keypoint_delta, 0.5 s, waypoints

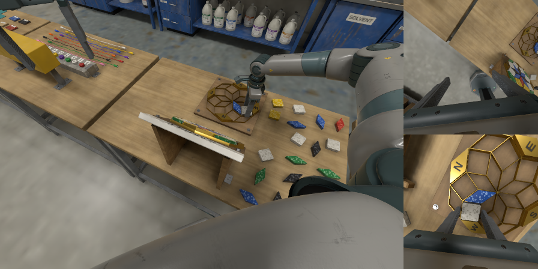R 236 690 601, 0 100 0, 7 0 100, 63. L -357 265 400, 0 100 0, 94 0 34, 128. Base. Head -20 57. Camera 734, 0 84 54, 100 0 0

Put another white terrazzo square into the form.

R501490499500500506499499497 L500500500500500500500500500 B500500500 E500500
